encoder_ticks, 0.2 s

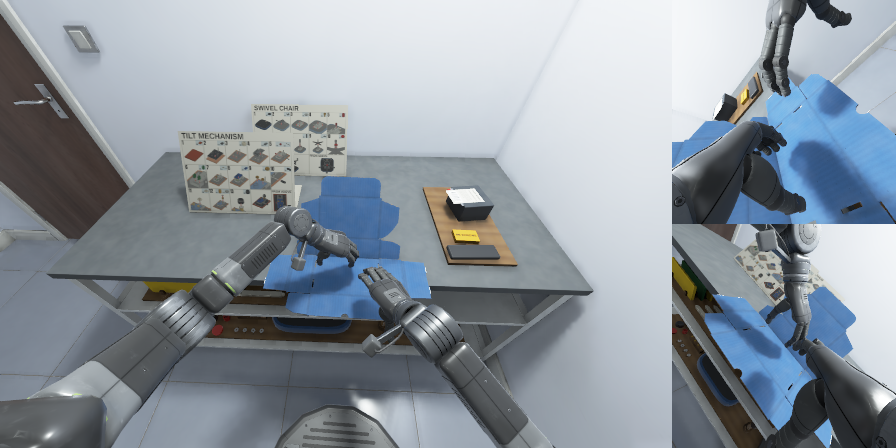R joints 2 23 -34 124 5 -64 19, 375 -75 840, 19 8 -98, 89 41 21, 96, tips 15 -36 106, 21 130 107, 4 131 108, -12 131 104, -30 125 84. L joints 43 15 -44 72 63 -67 -60, 520 32 819, 17 1 -99, -6 100 0, 75, tips 15 1 125, 21 -90 126, 4 -89 126, -12 -89 121, -27 -89 109. Torso joints 346. Base. Head 4 45. Camera 78 4 1440, 70 5 -72, 6 -100 0
2065,2306,1664,3462,2104,1317,2269,96,15,-36,106,21,130,107,4,131,108,-12,131,104,-30,125,84,2533,2222,1542,2868,2763,1286,1371,75,15,1,125,21,-90,126,4,-89,126,-12,-89,121,-27,-89,109,346,0,0,2048,2089,2561

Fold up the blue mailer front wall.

1992,2299,1641,3470,2031,1361,2286,96,15,-36,106,21,129,107,4,131,108,-12,131,104,-30,125,83,2532,2216,1541,2852,2766,1294,1353,68,16,-7,126,21,-85,126,4,-87,126,-12,-89,121,-28,-90,109,346,0,0,2048,2089,2561
